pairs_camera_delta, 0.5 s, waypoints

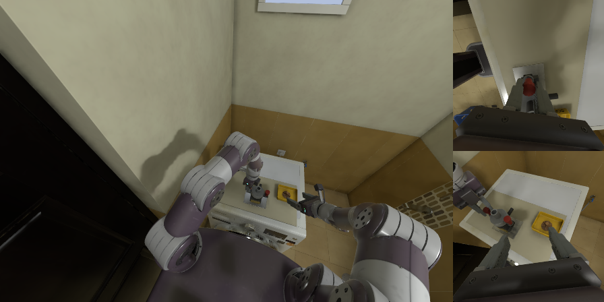R 345 231 738, -23 -2 97, 95 -23 22, 80. L 134 213 885, -1 68 73, 59 -59 55, 25. Base. Camera 919, 0 -68 -74

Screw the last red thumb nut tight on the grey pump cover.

R: position x=+0 y=+0 z=+0 | L: position x=+0 y=+1 z=+0 rotation rx=-0.1 ry=+43.6 rz=+46.7 grip=-25
